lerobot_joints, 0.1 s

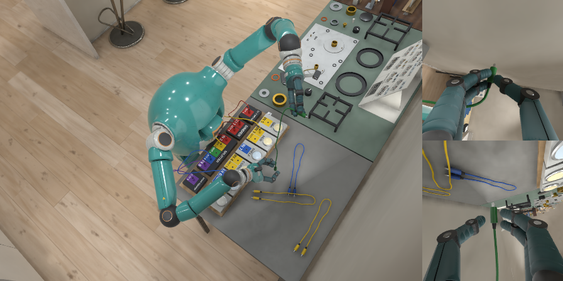R joints 70 60 -45 121 70 -43 -74, 506 -7 133, 40 77 -50, -86 50 7, 25, tips 0 -21 145, 12 21 146, -12 21 146. L joints 151 64 -85 76 -57 39 6, 563 7 636, 63 -75 -17, 12 -12 98, 3, tips 0 9 145, 12 -10 146, -12 -12 146. Torso joints 442. Base. Camera 778 -516 1475, -39 30 -87, 77 62 -13
{"right_j1.pos": 69.9, "right_j2.pos": 59.8, "right_j3.pos": -44.7, "right_j4.pos": 120.7, "right_j5.pos": 69.9, "right_j6.pos": -43.5, "right_j7.pos": -73.6, "right_grip.pos": 20, "right_thumb_x.pos": 0.0, "right_thumb_y.pos": -21.4, "right_thumb_z.pos": 145.3, "right_index_x.pos": 11.5, "right_index_y.pos": 20.8, "right_index_z.pos": 146.4, "right_middle_x.pos": -11.5, "right_middle_y.pos": 20.8, "right_middle_z.pos": 146.2, "left_j1.pos": 151.1, "left_j2.pos": 63.7, "left_j3.pos": -84.7, "left_j4.pos": 76.1, "left_j5.pos": -57.4, "left_j6.pos": 39.3, "left_j7.pos": 6.3, "left_grip.pos": 2, "left_thumb_x.pos": 0.0, "left_thumb_y.pos": 9.4, "left_thumb_z.pos": 144.9, "left_index_x.pos": 11.5, "left_index_y.pos": -9.9, "left_index_z.pos": 146.1, "left_middle_x.pos": -11.5, "left_middle_y.pos": -11.6, "left_middle_z.pos": 145.8, "t1.pos": 442.2, "forward.pos": 0.0, "left.pos": 0.0, "turn_left.pos": 0.0}

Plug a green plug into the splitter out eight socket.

{"right_j1.pos": 69.9, "right_j2.pos": 59.7, "right_j3.pos": -44.7, "right_j4.pos": 120.7, "right_j5.pos": 69.8, "right_j6.pos": -43.4, "right_j7.pos": -73.6, "right_grip.pos": 20, "right_thumb_x.pos": 0.0, "right_thumb_y.pos": -21.7, "right_thumb_z.pos": 145.5, "right_index_x.pos": 11.5, "right_index_y.pos": 20.7, "right_index_z.pos": 146.6, "right_middle_x.pos": -11.5, "right_middle_y.pos": 20.7, "right_middle_z.pos": 146.4, "left_j1.pos": 151.0, "left_j2.pos": 63.7, "left_j3.pos": -84.6, "left_j4.pos": 76.1, "left_j5.pos": -57.4, "left_j6.pos": 39.3, "left_j7.pos": 6.3, "left_grip.pos": 0, "left_thumb_x.pos": 0.0, "left_thumb_y.pos": -4.7, "left_thumb_z.pos": 137.9, "left_index_x.pos": 11.5, "left_index_y.pos": 2.6, "left_index_z.pos": 140.8, "left_middle_x.pos": -11.5, "left_middle_y.pos": 1.1, "left_middle_z.pos": 140.0, "t1.pos": 442.2, "forward.pos": 0.0, "left.pos": 0.0, "turn_left.pos": 0.0}
